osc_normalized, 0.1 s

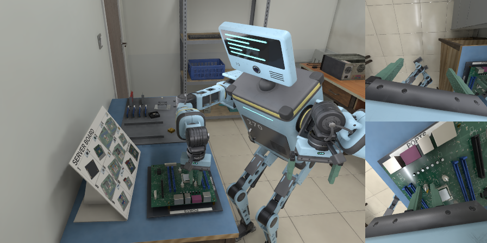R 561 43 60, 0 0 -100, 72 -69 0, 22. L 381 379 225, -1 0 -100, 71 -71 -1, 110. Base. Camera 1043 647 751, -50 -72 -48, -82 58 -1

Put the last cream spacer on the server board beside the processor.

[0.003, -0.014, 0.111, 0.000, 0.000, 0.000, 0.61, 0.000, 0.000, 0.000, 0.000, 0.000, 0.000, -1.00, 0.000, 0.000, 0.000]
